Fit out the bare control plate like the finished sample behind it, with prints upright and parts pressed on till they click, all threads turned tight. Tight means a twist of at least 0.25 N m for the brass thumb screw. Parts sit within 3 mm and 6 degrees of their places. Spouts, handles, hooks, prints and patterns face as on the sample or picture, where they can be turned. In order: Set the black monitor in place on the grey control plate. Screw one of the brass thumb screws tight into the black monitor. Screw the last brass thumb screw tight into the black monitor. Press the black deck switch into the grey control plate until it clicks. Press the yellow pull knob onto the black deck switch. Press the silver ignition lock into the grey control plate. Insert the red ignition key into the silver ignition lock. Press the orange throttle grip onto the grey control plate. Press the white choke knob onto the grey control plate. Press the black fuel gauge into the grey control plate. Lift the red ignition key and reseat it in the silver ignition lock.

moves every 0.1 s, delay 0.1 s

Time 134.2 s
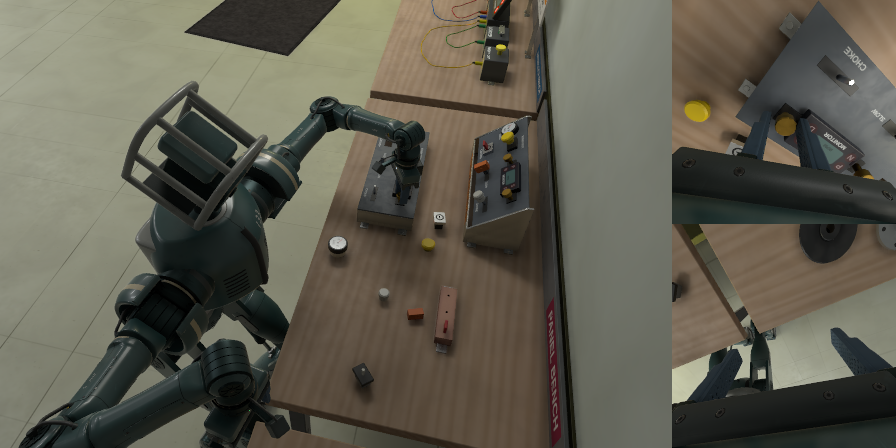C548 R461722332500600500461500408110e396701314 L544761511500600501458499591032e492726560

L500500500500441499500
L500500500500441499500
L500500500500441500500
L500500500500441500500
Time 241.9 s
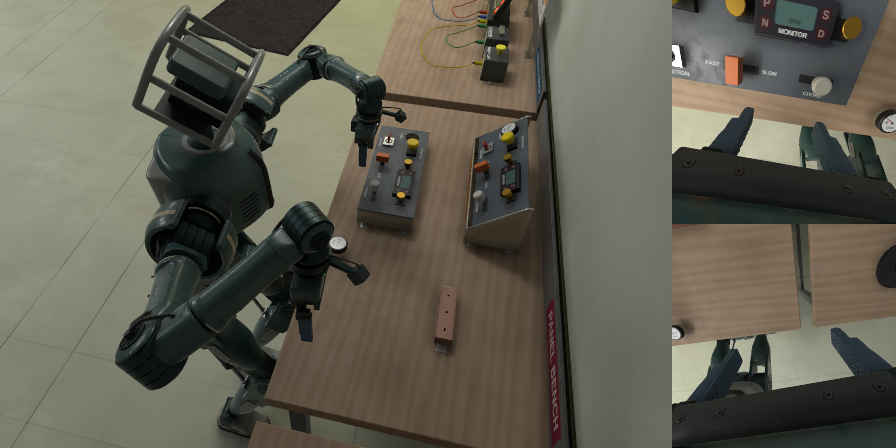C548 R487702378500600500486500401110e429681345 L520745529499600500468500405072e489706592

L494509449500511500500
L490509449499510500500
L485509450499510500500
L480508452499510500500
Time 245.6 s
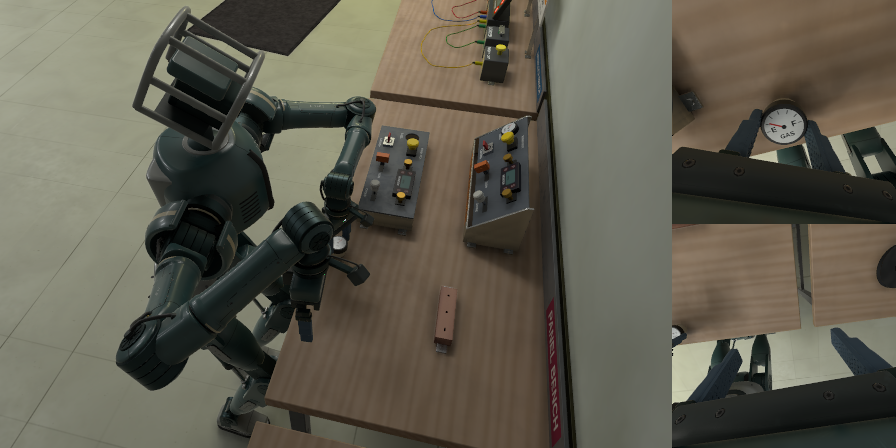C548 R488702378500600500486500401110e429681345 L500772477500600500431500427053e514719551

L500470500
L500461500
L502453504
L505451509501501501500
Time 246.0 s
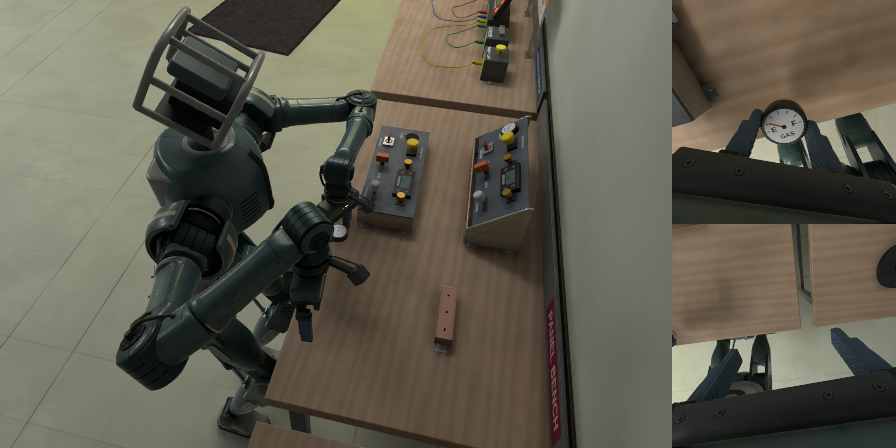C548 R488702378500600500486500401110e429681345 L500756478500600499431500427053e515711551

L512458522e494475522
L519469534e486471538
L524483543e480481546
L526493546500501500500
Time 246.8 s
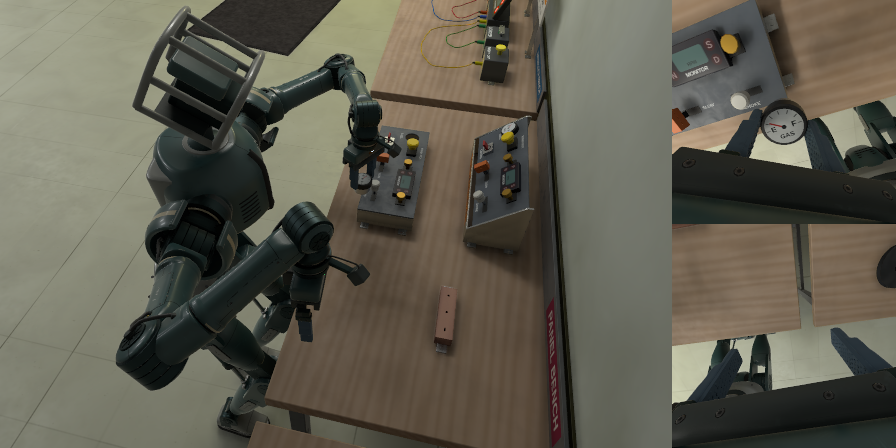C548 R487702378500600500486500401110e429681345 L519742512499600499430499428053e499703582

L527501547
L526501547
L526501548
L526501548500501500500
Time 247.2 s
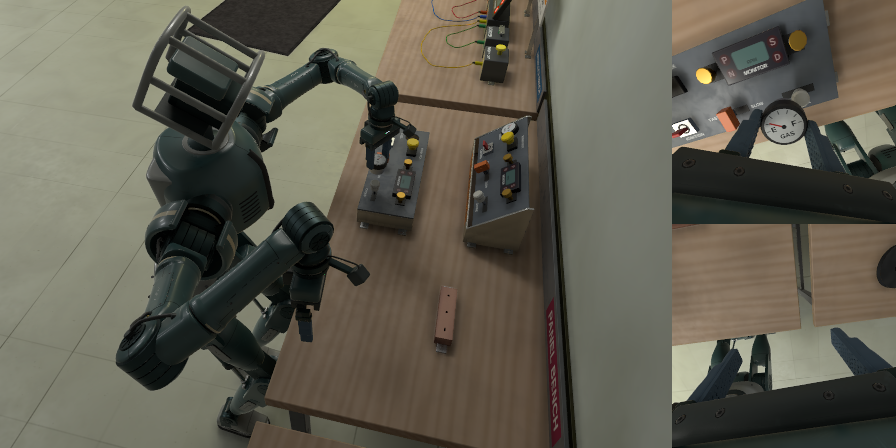C548 R487702378500600500486500401110e429681345 L531743533500600500430500429053e488705592

L527501547
L527501547
L527501547501501500500e491497505
L526501547
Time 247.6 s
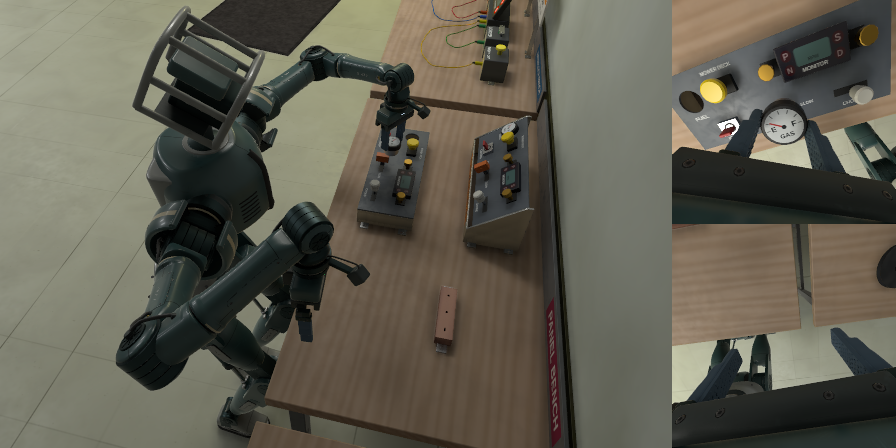C548 R488702378500600500486500401110e429681345 L542743553499600500429499430053e483705596

L527500547
L526501547
L526505547500501499500
L526509545
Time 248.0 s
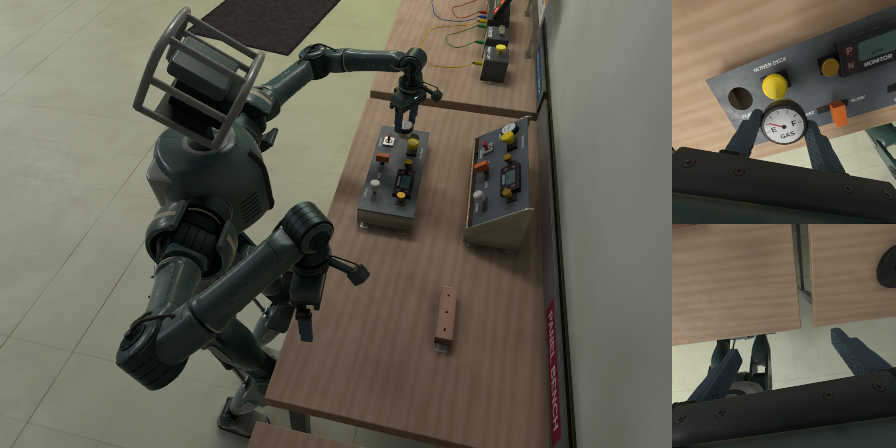C548 R487702378500600500486500401110e429681345 L553744574499600500428499431053e484705596

L521517536
L516524526501501500500
L509524513
L503519504
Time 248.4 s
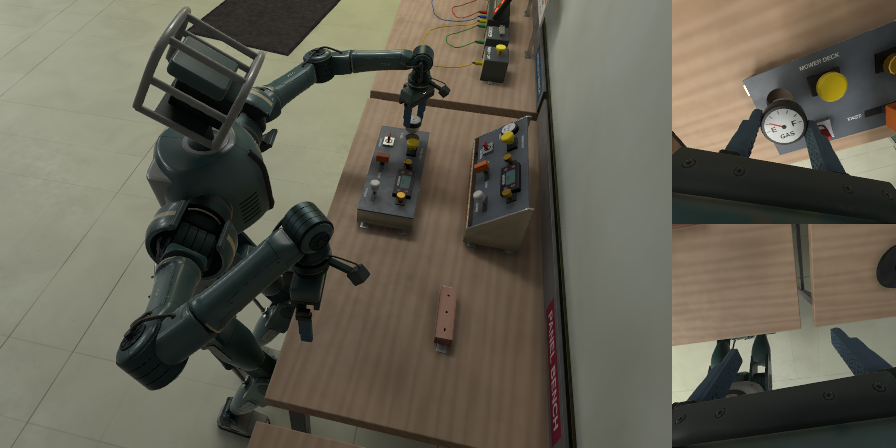C548 R488702378500600500486500401110e429681345 L560753587499600500427499431053e487708593

L500511500
hold
hold
hold
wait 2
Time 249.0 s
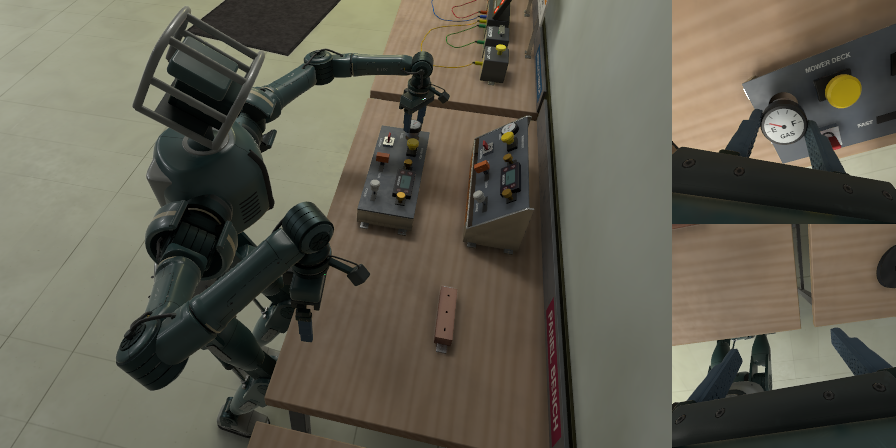C548 R488702378500600500486500401110e429681345 L560756587500600500427500431053e486708594

L501499499
hold
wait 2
L501503500
L502506500
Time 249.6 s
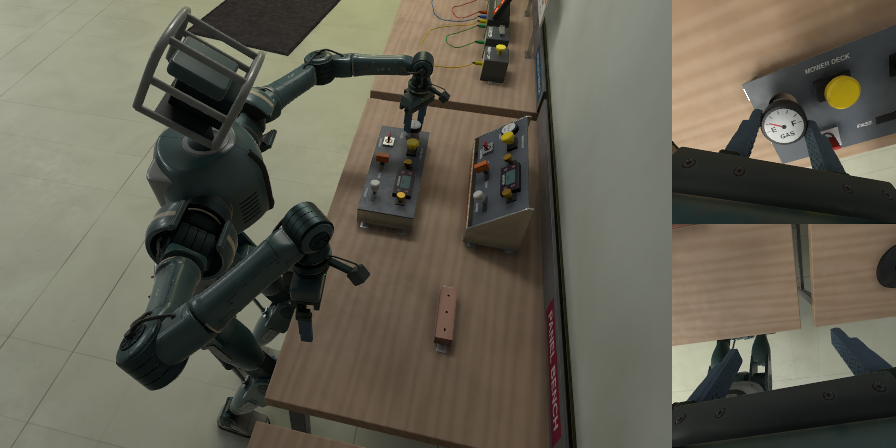C548 R487702378500600500486500401110e430681345 L561756586500600500427500431053e487709593

L501508499
L500507499
L500507500
L500506500
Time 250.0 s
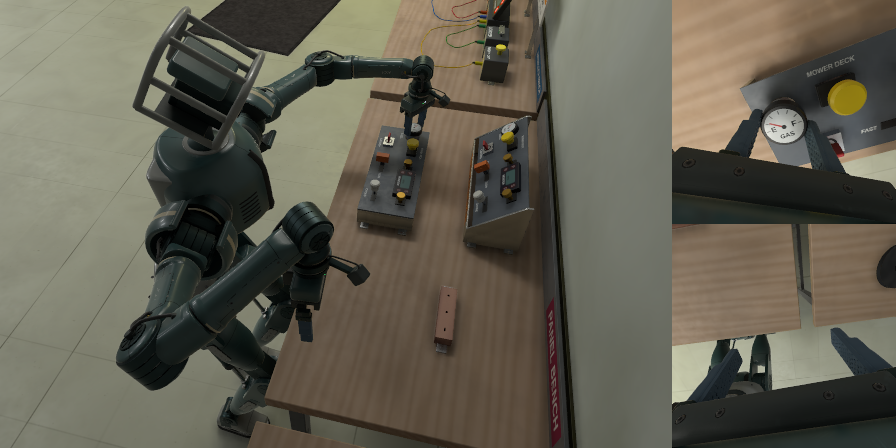C548 R487702378500600500486500401110e430681345 L561760586500600500427500431053e487710593

L500504500
hold
hold
hold
L500503500
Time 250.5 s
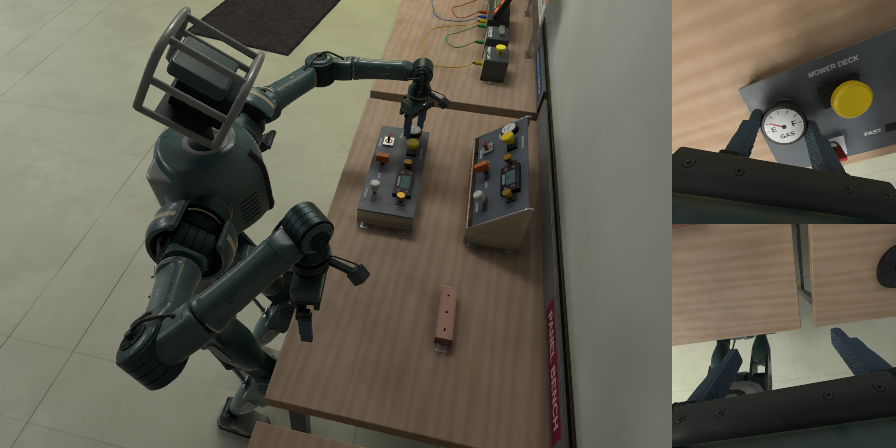C548 R487702378500600500486500401110e429681345 L561761586499600500427500431053e487710593

L500507500
L500509499
L500509499
L500508499
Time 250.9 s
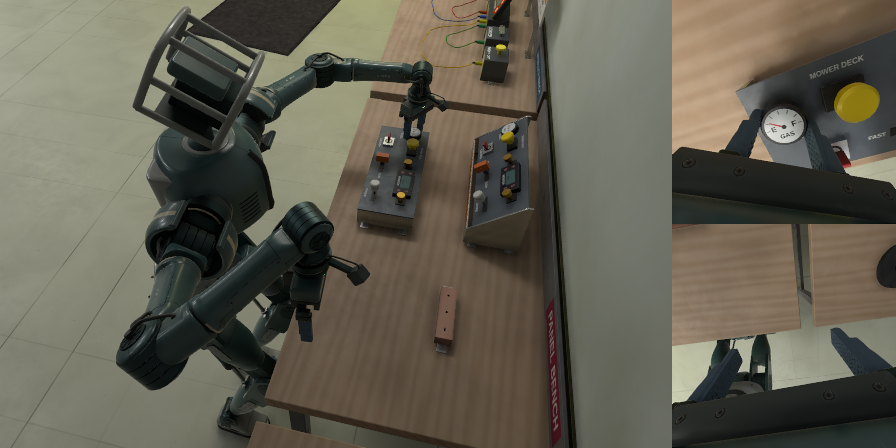C548 R487702378500600500486500401110e430681345 L561764586500600500427500431053e486711593

L500507500
L501507499
L500510500
L500513500
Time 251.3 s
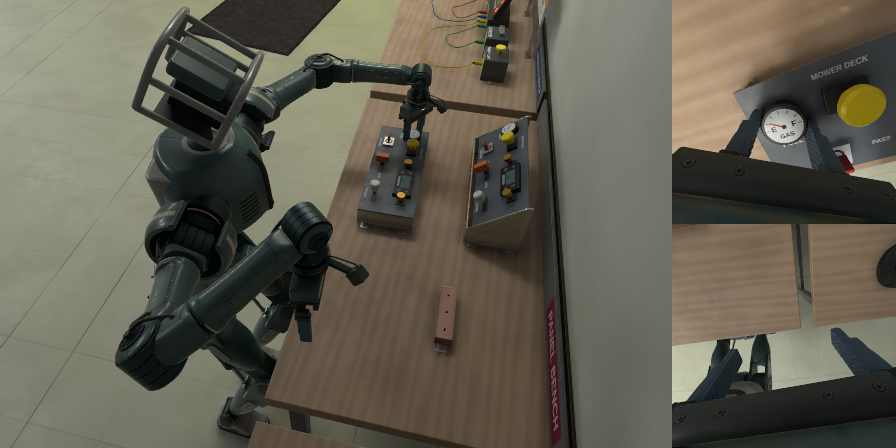C548 R487702378500600500486500401110e429681345 L561765587500600500427500431053e486711593

L500515499
L500518499
L500521499
hold
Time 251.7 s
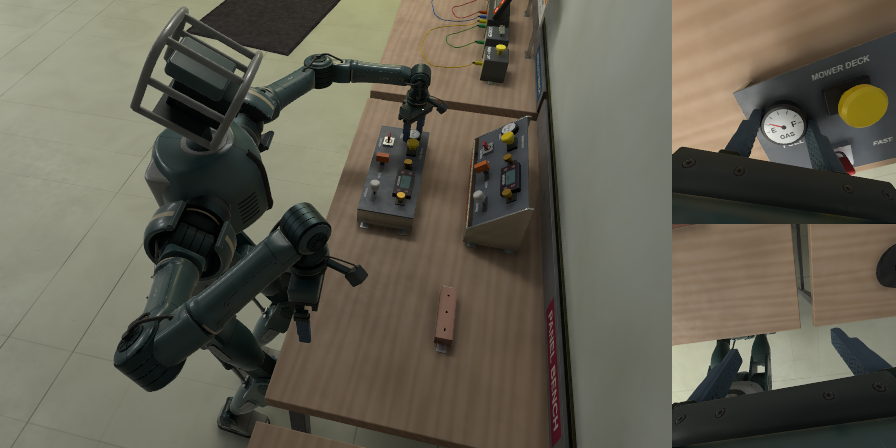C548 R487702378500600500486500401110e429681345 L561766586501600500428501431054e486712593

hold
L500512500
L500506500
L500501499
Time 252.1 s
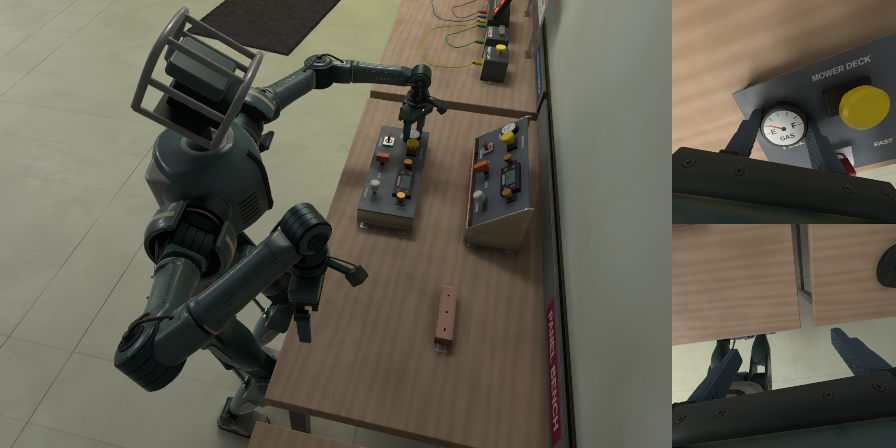C548 R487702378500600500486500401110e429681345 L561766586501600500428500431053e486712593

L500498499
L500497499
hold
hold
L500499500500500500500
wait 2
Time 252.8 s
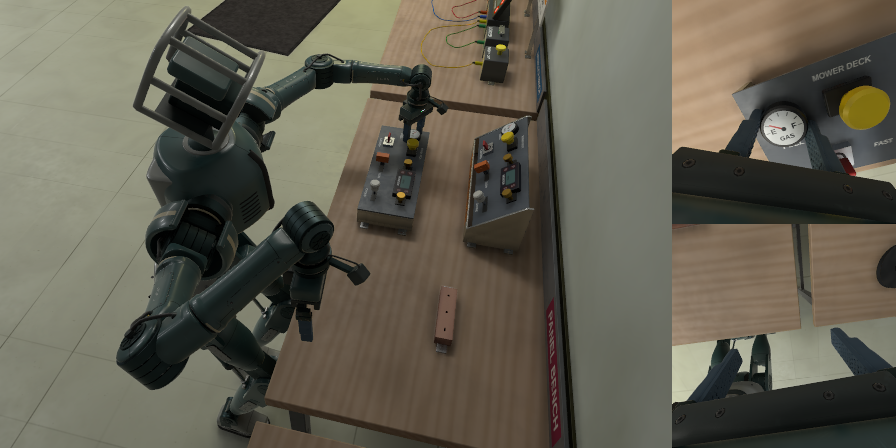C548 R488702378500600500486500401110e430681345 L561766586500600500428500431053e486712594

hold
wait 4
L500500500500500500512
hold
hold
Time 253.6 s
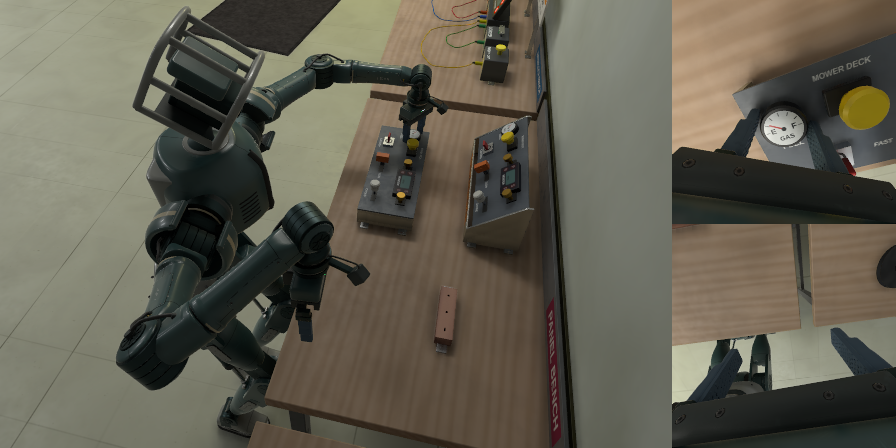C548 R487702378500600500486500401110e430681345 L561766586500600500428501431065e486712594

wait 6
L499501501
hold
hold
L500499500
L500493500
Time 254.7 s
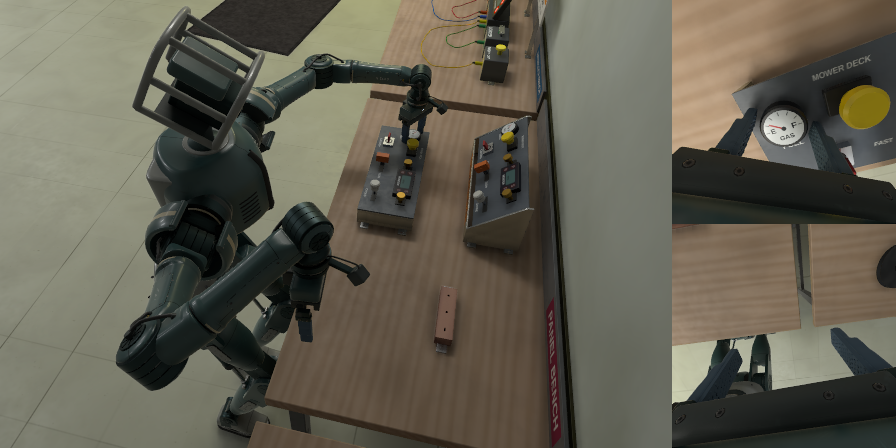C548 R487702378500600500486500401110e429681345 L561766587500600500428500431065e486712594

L501484499500501500505
L501474499
L501466500
L500459500
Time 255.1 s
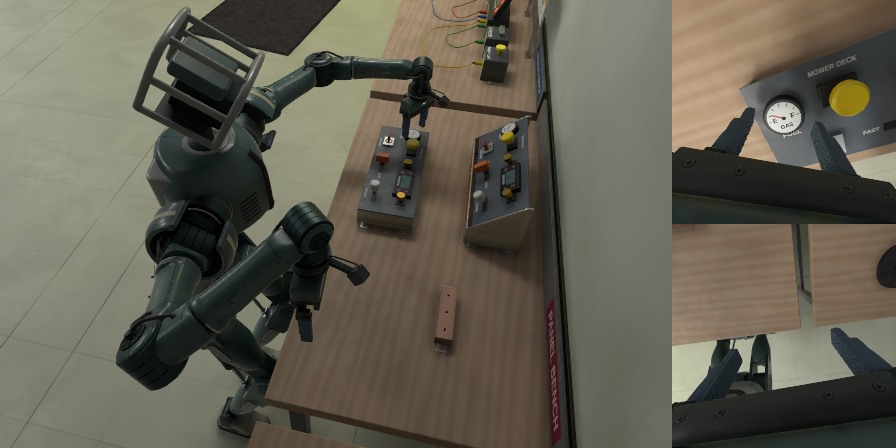C548 R487702378500600500486500401110e430681345 L561756587500600500427500431070e487709593

L500454499
L499451499
L495453497
L483461492500499501500
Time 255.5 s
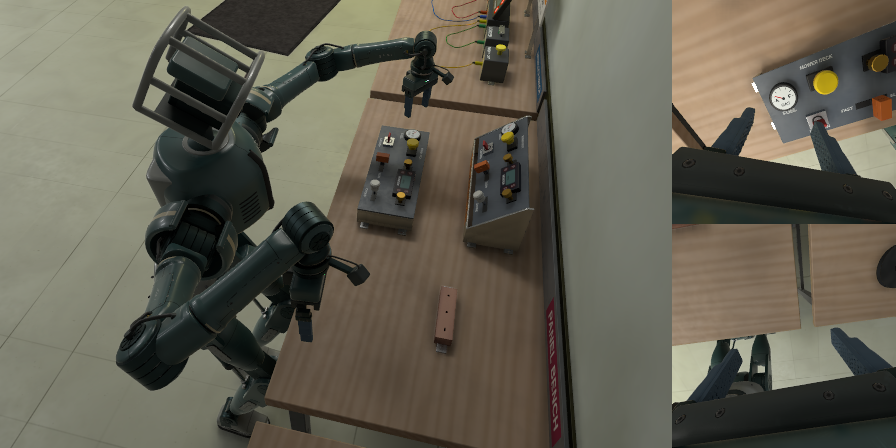C548 R488702378500600500486500401110e430681345 L560736586500600500427500432070e488703592

L471469487
L466478486
L469486487
L477492490
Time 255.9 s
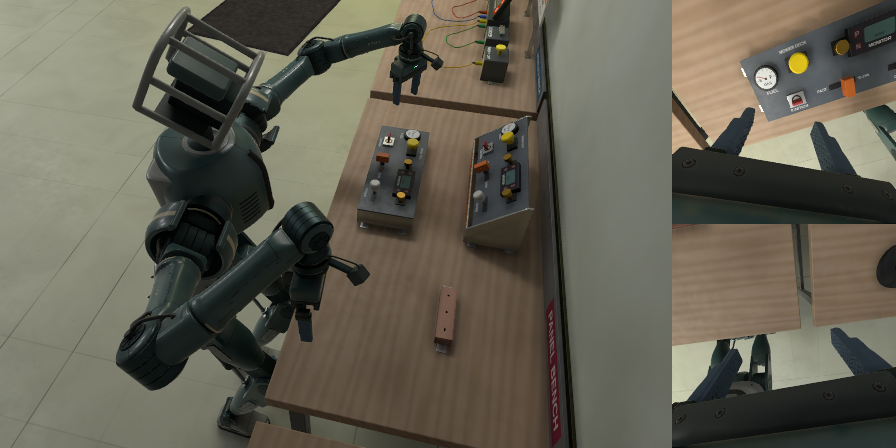C548 R487702378500600500486500401110e430681345 L547725580500600500428500431070e481701597

L484494493e489496506
L492497496
hold
hold
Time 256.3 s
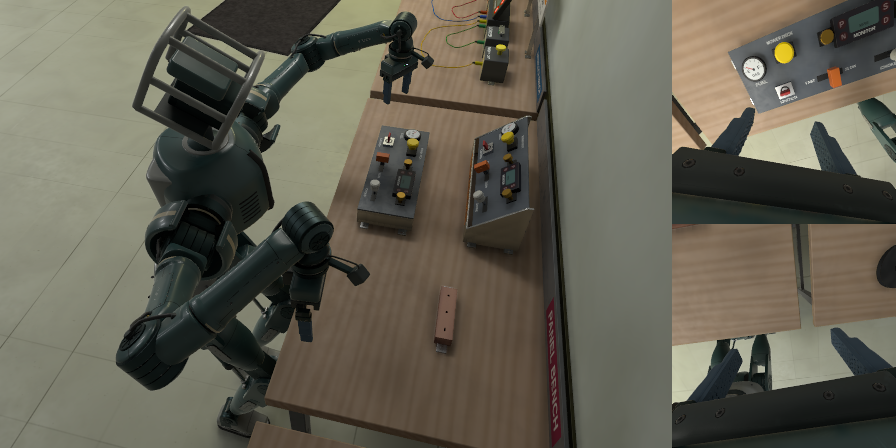C548 R487702378500600500486500401110e429681345 L543723578500600500428500431070e478700598

hold
L500504500500505500460
L499509500500510500460
L499515500500516500460
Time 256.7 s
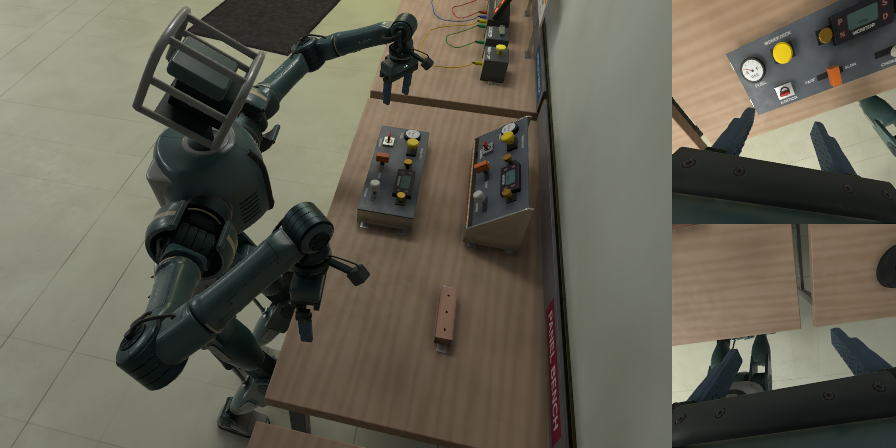C548 R487702378500600500486500401110e429681345 L543725578499600500423500436060e478701599

L499520500499521500464
L498525501499527500500
L498528501500531500500
L498529501500532500500
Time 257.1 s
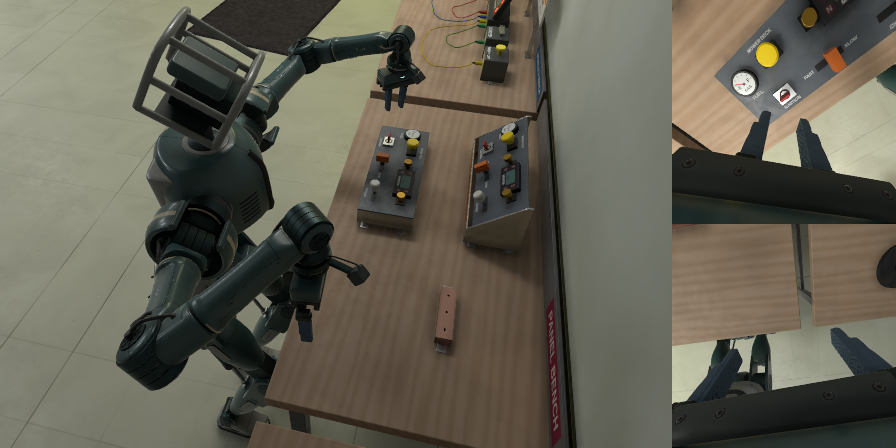C548 R487702378500600500486500401110e429681345 L542736578499600500405499470024e475704601

L498529500500532500500
L498526500500529500500
L498522501499524500500
L499518500499518500500
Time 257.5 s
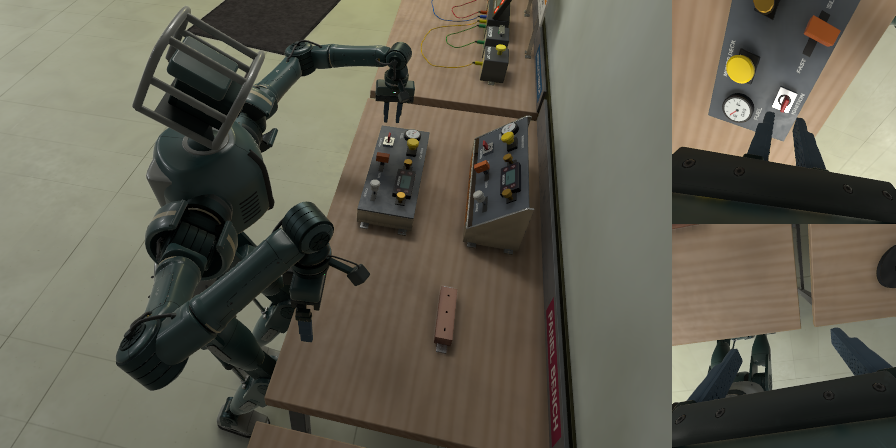C548 R487702378500600500486500401110e429681345 L541747579499600500401499513024e472706602

L499513500500511499500
L499507500500505500500
hold
L500500500500500500500
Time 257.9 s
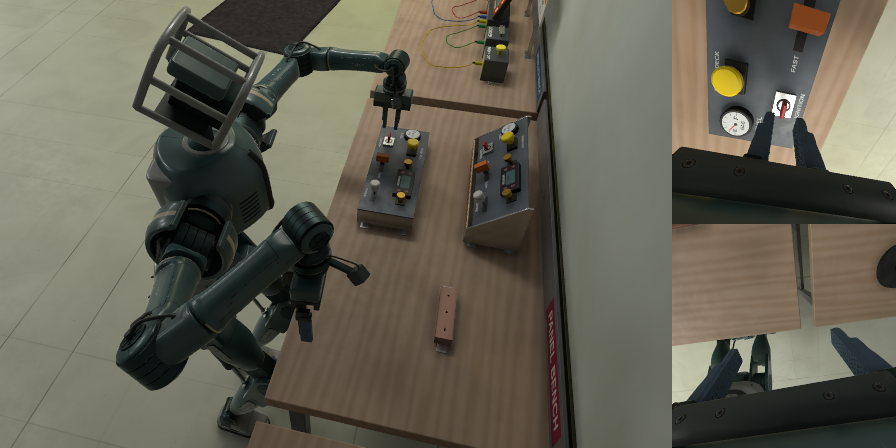C548 R488702378500600500486500401110e429681345 L541751579500600500403500523024e471707602

hold
L500501500
L500506500
L500513501
L500520501
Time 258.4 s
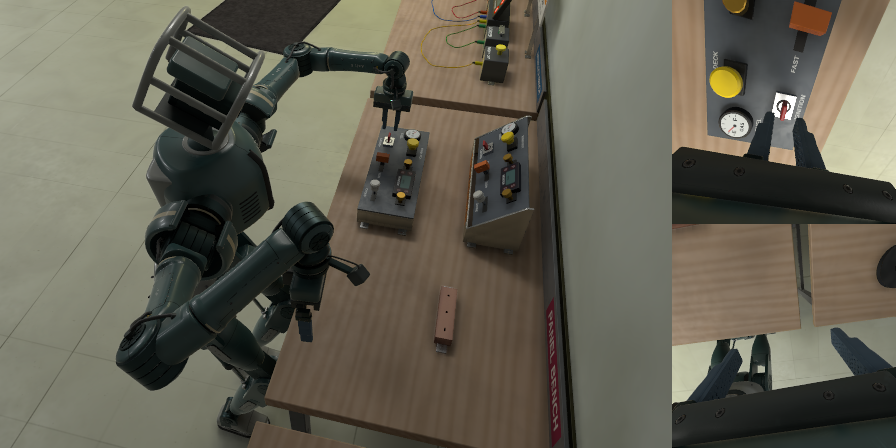C548 R487702378500600500486500401110e429681345 L541753579500600500403500523024e471707602

L500524501
L500521500
L501514500
L500507500
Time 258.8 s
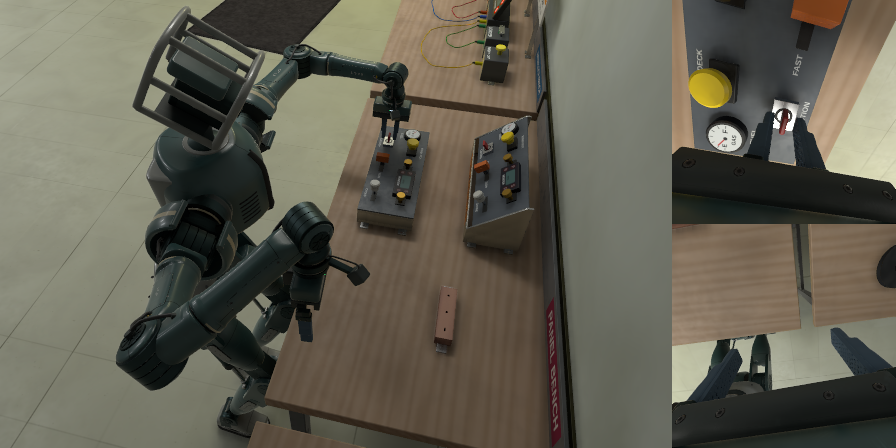C548 R487702378500600500486500401110e429681345 L541762579500600500403500523024e470709603

hold
hold
L500500500500499500476
hold
hold
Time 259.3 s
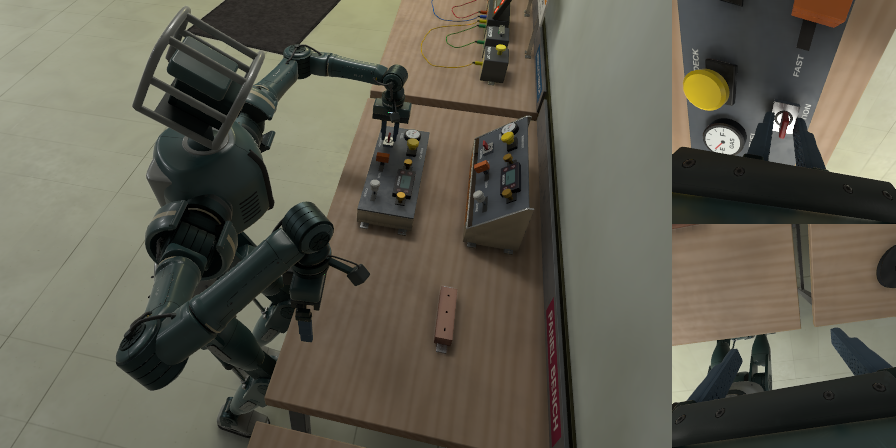C548 R487702378500600500486500401110e429681345 L541762579500600500402500522018e470709603

hold
hold
hold
hold
hold
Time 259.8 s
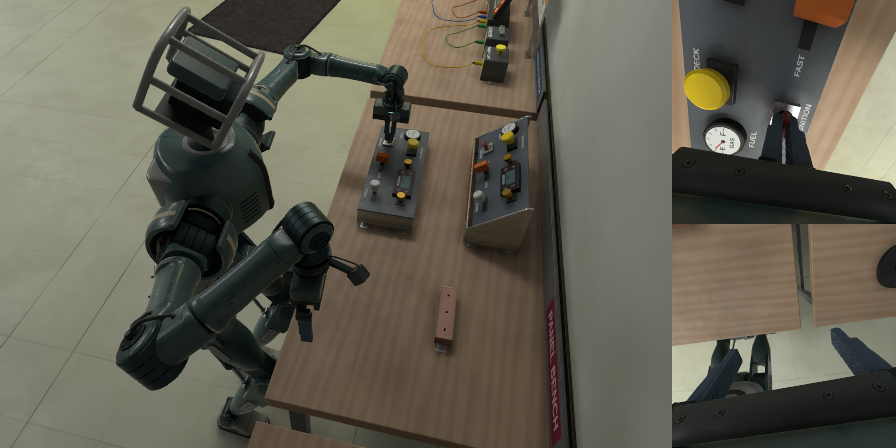C548 R488702378500600500486500401110e429681345 L541762579500600500402500522006e470709603

L500498500
L500496500
L500494500
L500493499
L500492499
L500493500
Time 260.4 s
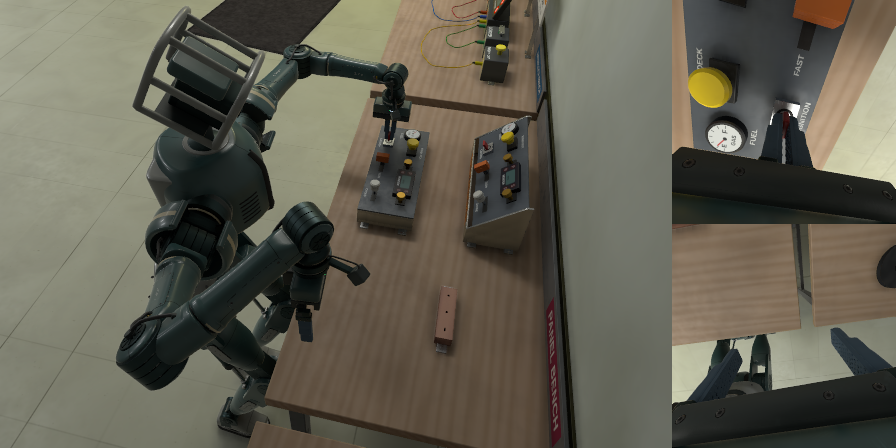C548 R487702378500600500486500401110e429681345 L541760579500600500402500522006e470709603

L500494500
L500494500
L500495500
L500495500
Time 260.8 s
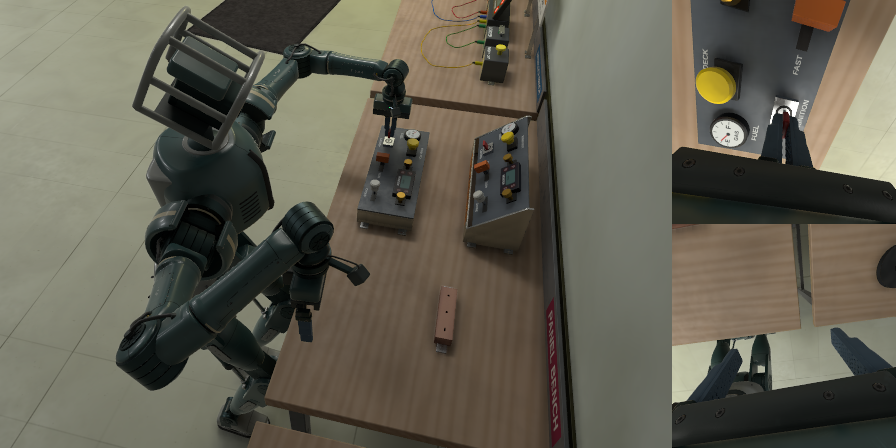C548 R487702378500600500486500401110e429681345 L541757579500600500402500522006e470708603

L500494500
hold
L500498500
hold
